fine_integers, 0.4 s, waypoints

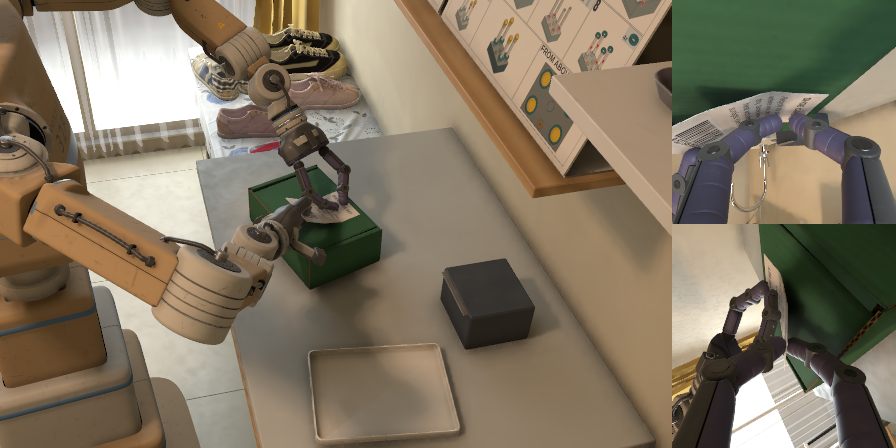R 457 -142 956, 59 70 -40, -48 -10 -87, 0, tips 0 -6 146, 0 8 147. L 532 -106 938, 31 -66 -68, 92 38 5, 5, tips 0 12 144, 0 -9 145. Base. Camera 92 -1188 1873, 29 71 -65, 93 -36 2
45657,-14199,95566,-17424,9617,-2571,0,0,-564,14621,0,824,14659,53159,-10636,93842,13501,19661,-5282,478,0,1235,14437,0,-904,14485,0,0,0

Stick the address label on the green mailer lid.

45652,-14212,95816,-17423,9617,-2568,1726,0,-1599,14638,0,1907,14687,53097,-10677,93812,13508,19676,-5290,1832,0,1882,14786,0,-1635,14719,-6,2,1
